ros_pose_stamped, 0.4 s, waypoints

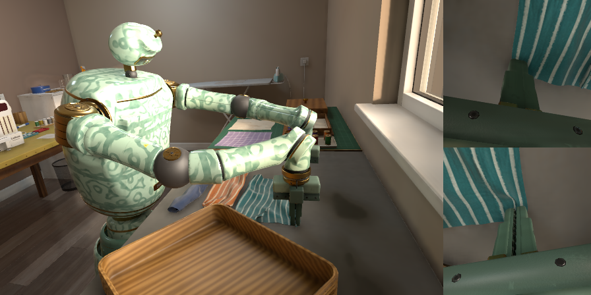R 658 -138 14, -2 3 -100, 99 13 -1, 2. L 654 102 14, -2 -3 -100, -100 4 2, 0. Base. Camera 718 -804 454, -33 89 -33, 94 32 -8
right_pose: {position: {x: 0.6583, y: -0.1383, z: 0.0137}, orientation: {x: -0.659, y: -0.752, z: -0.004, w: 0.014}}
right_gripper: {position: 0.0016}
left_pose: {position: {x: 0.6535, y: 0.1017, z: 0.0137}, orientation: {x: 0.693, y: -0.720, z: 0.004, w: 0.017}}
left_gripper: {position: 0.0000}
base: {forward: 0.0000, left: 0.0000, turn_left: 0.000}

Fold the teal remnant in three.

right_pose: {position: {x: 0.6587, y: -0.1392, z: 0.0110}, orientation: {x: -0.659, y: -0.752, z: -0.003, w: 0.014}}
right_gripper: {position: 0.0027}
left_pose: {position: {x: 0.6531, y: 0.1020, z: 0.0178}, orientation: {x: 0.695, y: -0.719, z: 0.003, w: 0.017}}
base: {forward: 0.0000, left: 0.0001, turn_left: 0.000}
